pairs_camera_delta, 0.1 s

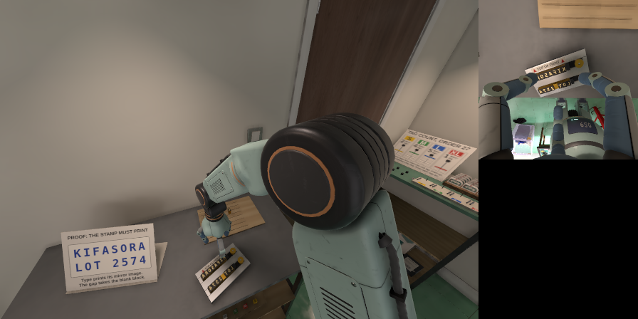R -79 307 595, 0 85 52, 99 7 -12, 73, tips 0 -45 147, 39 22 147, -39 22 147. Base. Camera 726, 0 -85 -52

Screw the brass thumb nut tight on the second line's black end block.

position x=-11 y=-7 z=-3 rotation rx=-0.2 ry=-0.1 rz=+0.1 grip=+1 thumb thumb_x=+0 thumb_y=+0 thumb_z=+0 index index_x=+0 index_y=+0 index_z=+0 middle middle_x=+0 middle_y=+0 middle_z=+0 | base forward=+0 left=+0 turn_left=+0.0
